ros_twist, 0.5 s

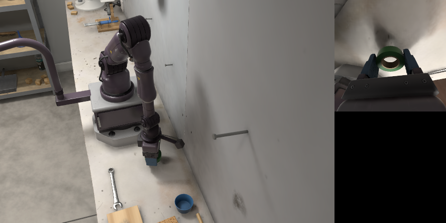R 225 76 41, -6 3 -100, 92 -38 -6, 60. Camera 972 -75 909, -73 20 -66, 27 96 -1

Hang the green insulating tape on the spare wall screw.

twist: {linear: {x: 0.063, y: -0.002, z: 0.151}, angular: {x: 0.31, y: 0.45, z: -0.39}}
gripper: {position: 0.051}
